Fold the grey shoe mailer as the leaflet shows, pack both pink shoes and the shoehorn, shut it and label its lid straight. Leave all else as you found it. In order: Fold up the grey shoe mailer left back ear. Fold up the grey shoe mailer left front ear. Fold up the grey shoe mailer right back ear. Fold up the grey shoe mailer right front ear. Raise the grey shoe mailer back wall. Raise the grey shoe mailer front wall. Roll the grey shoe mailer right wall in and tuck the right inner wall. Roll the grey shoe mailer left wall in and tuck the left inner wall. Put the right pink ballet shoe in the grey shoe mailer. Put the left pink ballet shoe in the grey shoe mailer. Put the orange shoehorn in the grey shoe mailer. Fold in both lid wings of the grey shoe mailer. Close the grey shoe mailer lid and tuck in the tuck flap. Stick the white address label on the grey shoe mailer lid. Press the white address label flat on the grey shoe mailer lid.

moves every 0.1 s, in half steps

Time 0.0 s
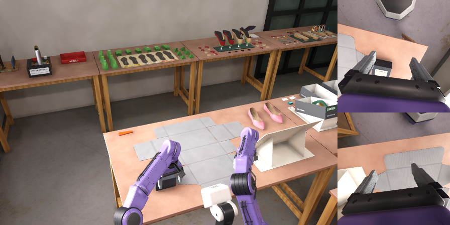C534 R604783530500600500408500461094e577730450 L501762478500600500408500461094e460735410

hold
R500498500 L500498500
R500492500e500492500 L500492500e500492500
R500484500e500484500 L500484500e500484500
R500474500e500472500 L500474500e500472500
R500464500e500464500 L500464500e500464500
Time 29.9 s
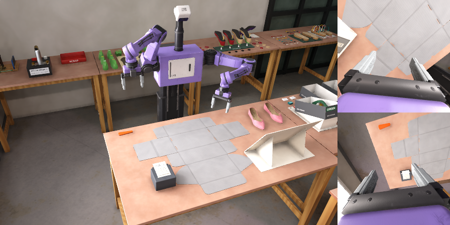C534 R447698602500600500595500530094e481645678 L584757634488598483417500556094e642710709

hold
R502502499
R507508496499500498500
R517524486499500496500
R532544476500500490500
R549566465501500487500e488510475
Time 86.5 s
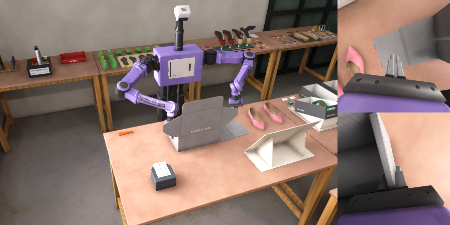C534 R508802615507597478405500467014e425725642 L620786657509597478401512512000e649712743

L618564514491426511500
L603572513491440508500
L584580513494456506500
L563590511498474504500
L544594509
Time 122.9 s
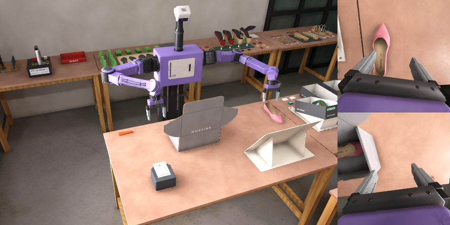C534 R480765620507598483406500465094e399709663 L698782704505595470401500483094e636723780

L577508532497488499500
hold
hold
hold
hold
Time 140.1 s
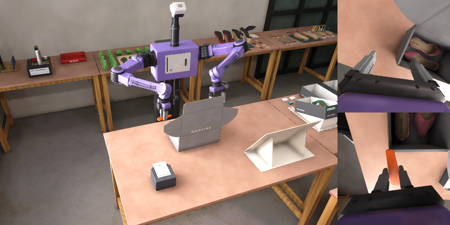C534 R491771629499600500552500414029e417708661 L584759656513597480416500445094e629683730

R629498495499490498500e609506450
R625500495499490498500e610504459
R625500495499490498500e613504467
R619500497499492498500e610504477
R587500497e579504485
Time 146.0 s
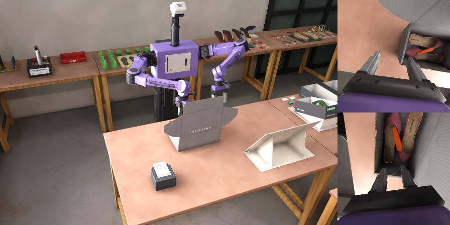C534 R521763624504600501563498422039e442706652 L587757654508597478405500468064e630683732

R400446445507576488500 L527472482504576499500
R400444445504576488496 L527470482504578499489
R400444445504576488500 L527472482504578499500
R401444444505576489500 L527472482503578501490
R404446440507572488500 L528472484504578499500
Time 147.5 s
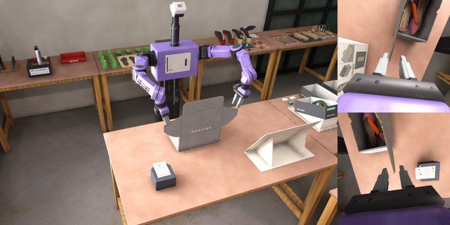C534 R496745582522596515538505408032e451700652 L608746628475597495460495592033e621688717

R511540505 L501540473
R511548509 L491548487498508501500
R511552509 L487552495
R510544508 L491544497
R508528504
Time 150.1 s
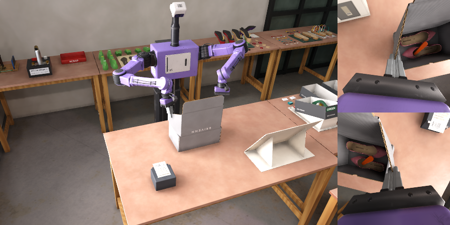C534 R504755611517596479425499434002e419711660 L585755642500596472400500499002e627683727

R547508538494570494500 L440506500493428500500
R544510533491564494500 L446508498490434500500
R536514529487552492500 L452512501484448498500
R526520528482542491500 L463518506481460496500
R512528528474526486500 L472526516474476494500
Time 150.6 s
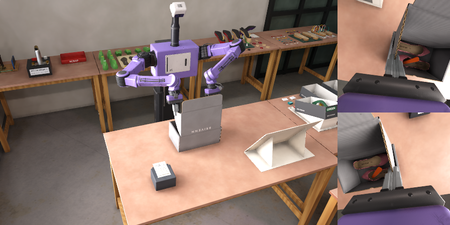C534 R512757618511594466404501472002e425713657 L575757642515593467410499457002e619680720

R499536530467512486500 L481534525466488489500
R489542529461502485500 L487540531462498487500
R486548529457496486500 L490546531458502485500
R483552528455496487500 L491550533457504483500
R484554526455496487500e458542534 L491552530459504482500
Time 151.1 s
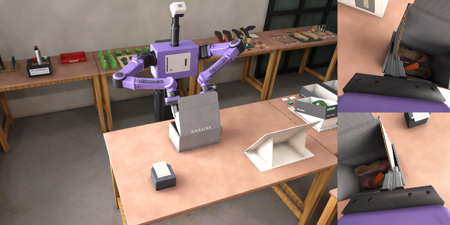C534 R511764623518581444403504475002e417719662 L572764646524581446411495454002e618680718

R486554522459496486500 L494550526462506483500
R488550518463494489500 L495546521466506485500
R489540512470494491500 L497538514472506487500
R491532508477496494500 L498528511479504490500
R494520506486498497500 L500518507488504493500
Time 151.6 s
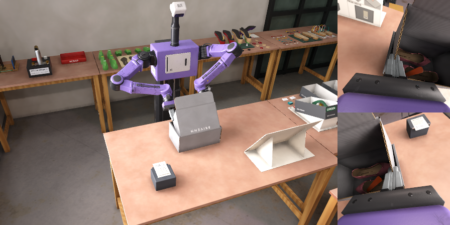C534 R508774627527560424405504470002e411726668 L571774651530560426409495459002e612683711

hold
hold
hold
R500502500
hold
hold
hold
L498498501
hold
hold
R500500500500500500500
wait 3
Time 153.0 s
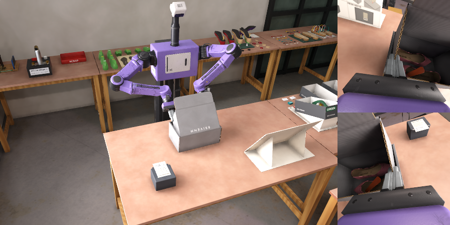C534 R508775627527557423405504469002e411726668 L571775651530558424409496460002e611684709

R500500500500500500517
hold
hold
hold
R497496507507500503500
R489488527523500509500
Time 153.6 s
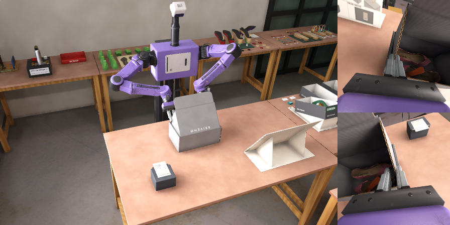C534 R508775627527558423405504469019e411726668 L571775651530558424409495460002e611684710

R479480548542500515500
R472472562552500520500
R459468557555504521504
R433468529551512519500
R408466500546522515506
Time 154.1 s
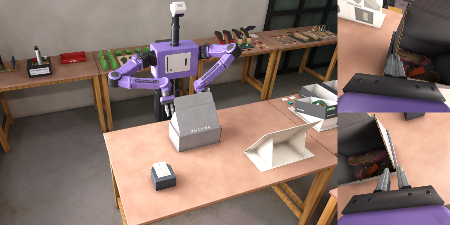C534 R501770636518581445404502472023e408719668 L571775651530558424408496460002e611684710

R388466477543530514500
R395456462538538510503
R428434443534550504500
R467412426527562501504e532474466
R492396414523572499500e560470445
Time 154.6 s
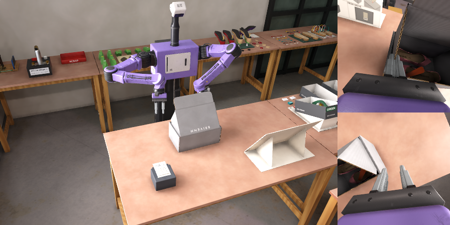C534 R484760628501594465400501500035e403711671 L571775651530558424409496460002e611684710

R506390412522574497503e575466440
R508388412521576495500
R519396424522574493514
R543410449520572487500
R568424476518572480515
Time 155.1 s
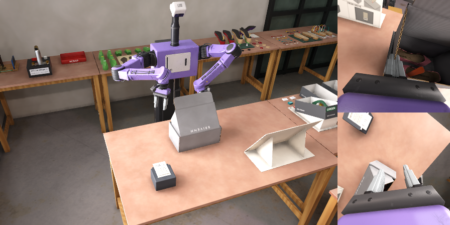C534 R487739612491598483413501550052e419703660 L571775651530558424409496460002e611684710

R586432492518570476500
R597442504516566477503
R611458521512558482500
R625478539509550489500
R638494551507542496500
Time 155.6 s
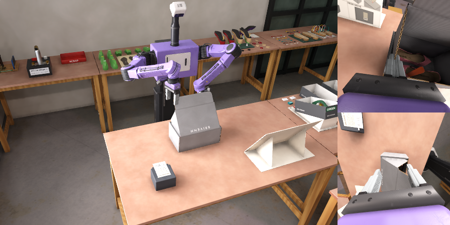C534 R507728613500600496444504583070e437700654 L571775651530558424409496460002e611684710

R644502559506536498500
R645506561507534500500
R633512557506528501500
R602524544503520501500
R572536531
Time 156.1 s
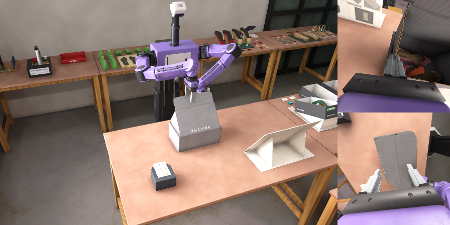C534 R534730625499600500464500593070e459701652 L571775652530558424408496460002e611684710

R550542520
R537544516
R523540516
R508536519e501534497
R496534519
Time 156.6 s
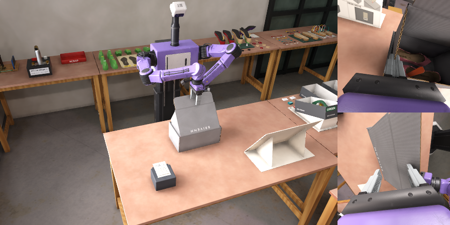C534 R541738629499600500465500594070e465706652 L571775652530558424408496460002e611684710

R490536521
R491542518
R492550517
R491554516
R493556512
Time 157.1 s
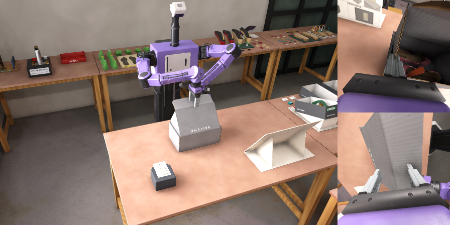C534 R540745633499600501465499594070e462713652 L571776652530557424408496460002e611684709

R495556503
R499552496
R503548486
R504544481
R506540477
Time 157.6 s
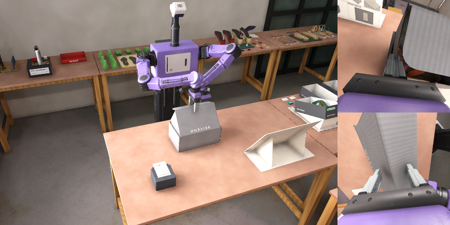C534 R540753633499600501466499594070e461718653 L571775651530557424408496460002e611684710

R506534474
R506530474
hold
R498508497
R492496513497498499495 L500498500500500500514
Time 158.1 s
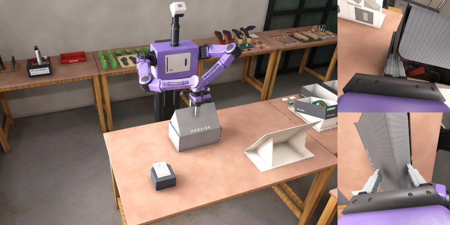C534 R541758629499600501465499594070e463720653 L571775651530558424408496460002e611684710

R489484522
R490480521 L496494508
R493486514 L489480527
L489470544
L500474550
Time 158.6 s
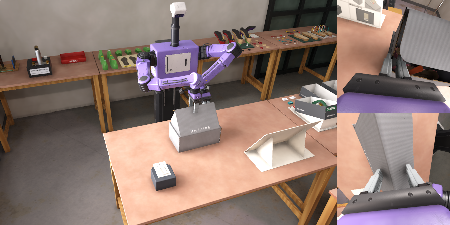C534 R540755633500600500465500594066e461719653 L570774653530558424408496460016e611682711

R497504502500500500504 L521488539501502509484
R496512505 L545510513502510528500
R496518508 L551526490504514538500
R497516507 L539540476504512534500
R498510504498500501500 L518544473
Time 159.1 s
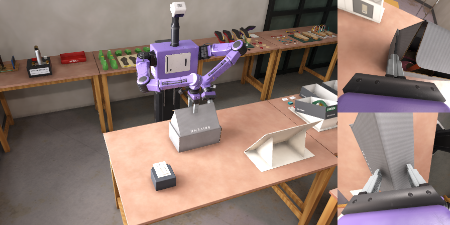C534 R539757634500600501465499594070e460721653 L577774657517562424408481465000e626685724

L502544477e502530484
L493538486
L493526493
hold
hold
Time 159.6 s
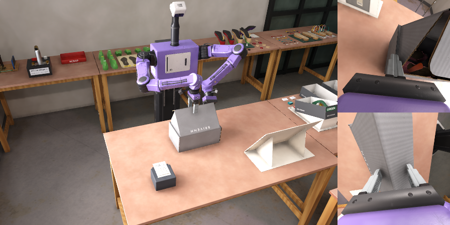C534 R539757635500600500465500594070e459721653 L577780654514563423408479466000e626689722

hold
R499520496494500499505 L500506500
R499536496488500496500 L500508500
R499550496481498493500 L500510500
R500552493474498491500
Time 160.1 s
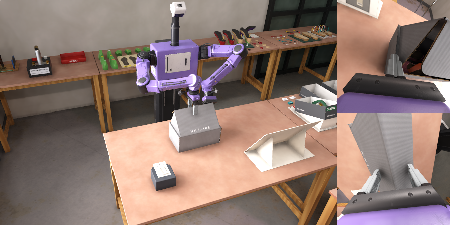C534 R539760635501600497465503594075e458724653 L577781654514563423408478466000e626690722

R500552490472498490500
R501552487471500489497e473550513
R502550489472500490500
R502546492473500489500
R499544496477500491500 L500508500
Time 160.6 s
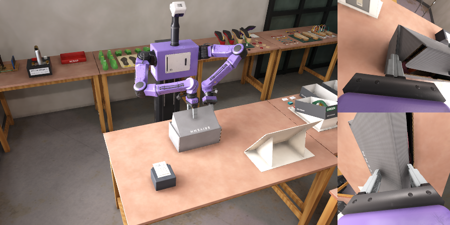C534 R539770634508597478466524591073e453732656 L577781654514562423408478466000e626690722

R497540502482498495503
R493532514496498501500
R488522525511500505494
R487520528524500510500
R487524528532500512504 L501504502
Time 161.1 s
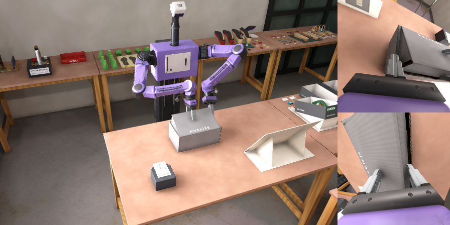C534 R538776637509597476466526590073e450736657 L577781654513562423408478466000e626690722

R487528531535498513500 L507484507
R487530531533500514516 L516462513504500499510
R490528528528500513500 L531452518519500499508
R493524522524500510500 L543454521533498502513
R496518515 L552462523546496503500
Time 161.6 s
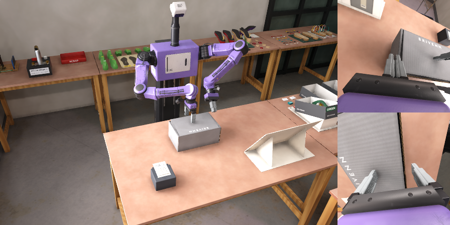C534 R536781642501600496465504593094e453736657 L581775657514568428408481465013e629684729

R496514508 L553464525551496504506
L555464523554496505500
L550466524549496505500
R498504501 L536474517537498504500
hold
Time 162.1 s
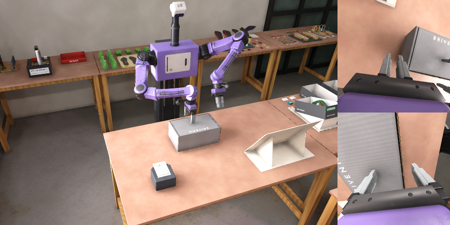C534 R535783643500600499464501593094e453737657 L591768661513588455410491458019e628672740

hold
hold
hold
hold
R498504501 L494496485504476507497
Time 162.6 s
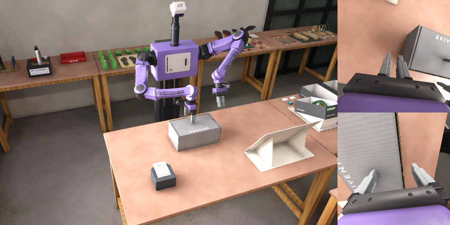C534 R535783643500600499464501593094e453737657 L592768662512590458410493457019e628671740

R498500501 L490492468509454513495
R498474501 L486488454512436518500
R494448499499498503500 L484488451513430520497
R474436491489488505500 L484486451512428521500e464504440
R452446482476476511500 L482486452513428523500e464506443
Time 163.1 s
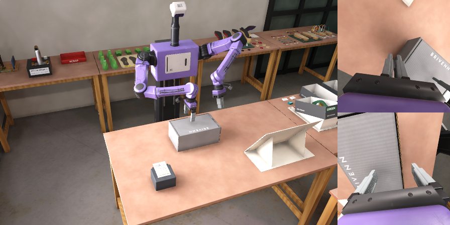C534 R534777643499600498463501593094e453733656 L590766654516594471434488426011e622672730

R426466476464462517500 L482486452513428523500
R408480468455454523500 L479486451513428523497
R402486465451450524500 L480486449512428521500
R400488464449448525500 L480486449512426521500
R400486464449448525500 L480486449513426520500
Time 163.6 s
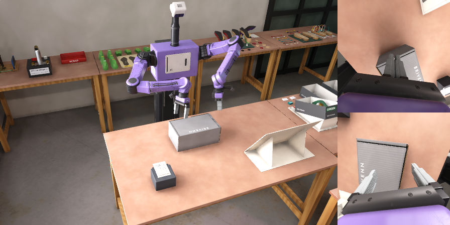C534 R518772637491594467436520574094e439723654 L586763644512598487480490402006e615675719

R402486465449448525500 L478486450515428522494
R403486464449448525500 L478486450513428523500
R404486466449448525500e390480545 L479486451512432521500
R405484467449448525500 L485490464507450514500
R408482468449448525500
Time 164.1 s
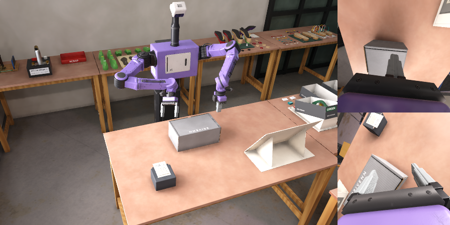C534 R498769629495575434411527537094e417717661 L582760634501600500529500404000e609680710

R413482457448448523500
R421482447448450523500
R419482441448450523500
R415482446448448523500 L500500500
R405482467446448524500
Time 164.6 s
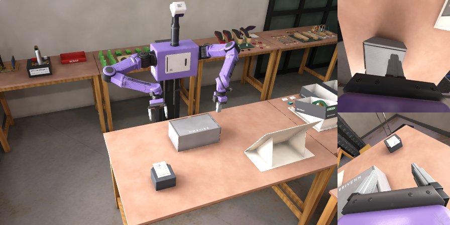C534 R483766620511550414402519498094e395715681 L582760633499600500533500406000e608681709

R405482487450448526493
R427492492457454536500
R459502479464464546492
R492512452470472556500
R511516427474478561491
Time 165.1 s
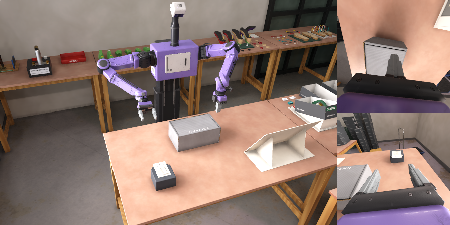C534 R468764614532526409408485464079e385711699 L581760634500600500533500406000e608681709

R518516413475482563500
R522516411476484565492
R520516412474484566500
R520516412474484566491
R522516411474484566500
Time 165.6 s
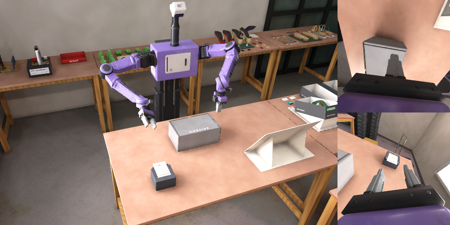C534 R472768597532524408430441460053e392714686 L582760633500600500533500406000e608681709

R522516411476484565492e546516440
R522516411476486565500
R522516411476486565491
R520516412476484565500
R522516411474484566492
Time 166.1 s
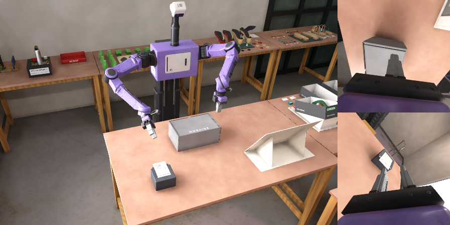C534 R476771578531522408468411468036e401717674 L582760633500600500533500406000e608681709

R522516411475484567500
R521516416477486562500
R515510439484490544500
R509504467491494526500
R504500488
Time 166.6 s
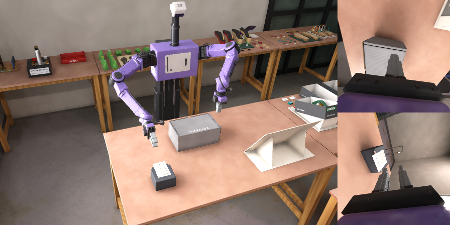C534 R480774564531521407506402480028e412718665 L582760633500600500533500406000e608681709

hold
hold
hold
R504536488495500496497
R506570477488500493500
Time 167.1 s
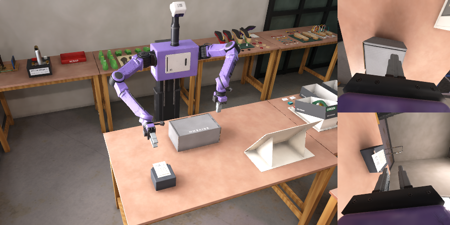C534 R480774563531520407507402481025e413718664 L582760633500600500533500406000e608681709

R510602469483500492497
R513608465481500493495
R514594464484500494500
R516570463488500496500
R517540462
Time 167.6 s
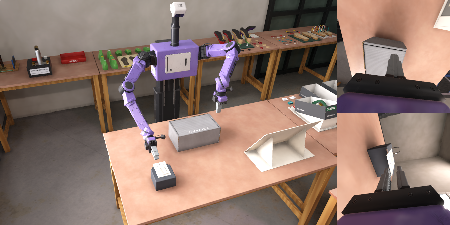C534 R482793556532509406503400492020e429733660 L582760633500600500533500406000e608681709

R516520460496500498500
R517510457
R514506457
R510504469
hold
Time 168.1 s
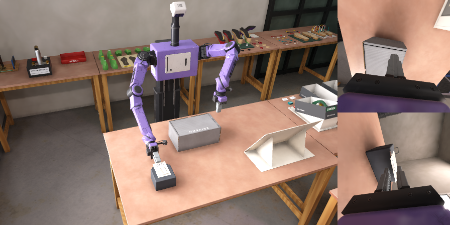C534 R485796547532507406502400493020e443739659 L582760633500600500533500406000e608681709

hold
hold
hold
R502500499500500500480
R502500499
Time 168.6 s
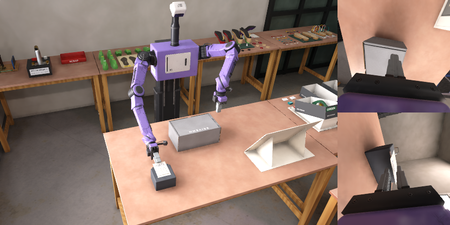C534 R485797547532507406502400493020e444740659 L582760633500600500533500406000e608681709

hold
hold
hold
hold
R501490502e478492500
R499472506
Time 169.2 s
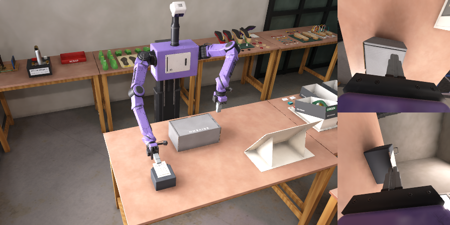C534 R485796547532506406502400494000e444740659 L582760633500600500533500406000e608681709

R496450512
R494432523
R494422533
R500422543
R523430566503500501500
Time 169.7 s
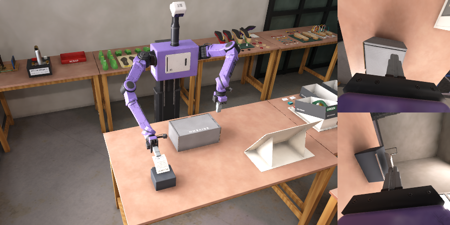C534 R484784551532507406502400493000e429730659 L582760633500600500533500406000e608681709

R550436592506498501500
R571440616507498503500
R581442626507498503500e457468515
R583444630507498503500
R582448628507498503500
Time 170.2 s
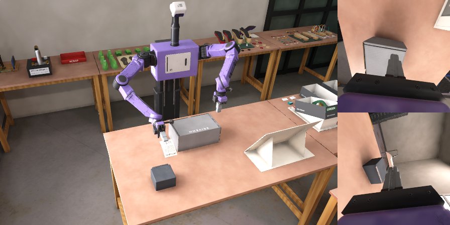C534 R497772573533511406503401489000e418722662 L582760633499600500533500406000e608681709

R584458627507498503500
R582472625507500503500
R584482627
R584486627506500501500e540508480
R582490628506500501500e550514478
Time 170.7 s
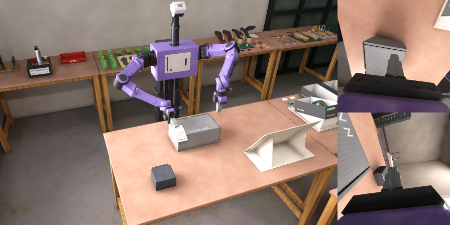C534 R513765598533516407505401485000e420720660 L582760633500600500533500406000e608681709

R581492626506500501500e561518476
R581492626504500502500e574518474
R581492626504500502500e586518473
R581490626504500502500e597516475
R576490620506500501500
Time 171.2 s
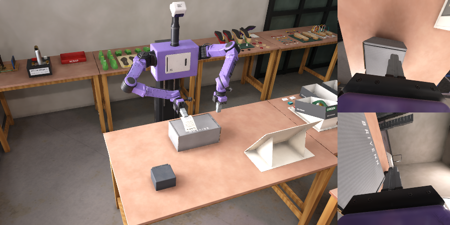C534 R529763623533519408506402482000e435723655 L582760633500600500533500406000e608681709

R555492586
R531496549503500501500
hold
hold
hold
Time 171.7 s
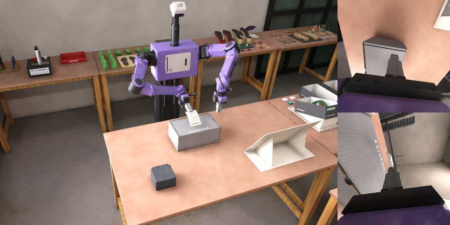C534 R536762634533521408507402480000e445724654 L582760633500600500533500406000e608681709

hold
R499524503 L456514481
R497548507498500501500 L412528463
R494566509 L370540448
R491568508 L357546442
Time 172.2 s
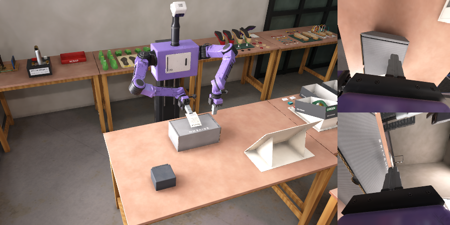C534 R536768635533521408507402481000e446727654 L572763629500600500533500406000e601684703

R492560510e506532508 L351546441500498500500
R496552512 L358546444
R498542511 L380546455
R498536508 L410548467
R499524506 L446550481
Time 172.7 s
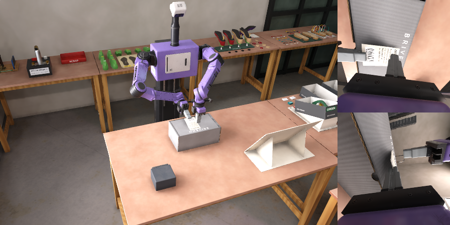C534 R535778637533521408507402481000e448732656 L546773618500600501534501406000e578697693

L474552491
L492552498
R501500502 L498550501
L499536503
hold
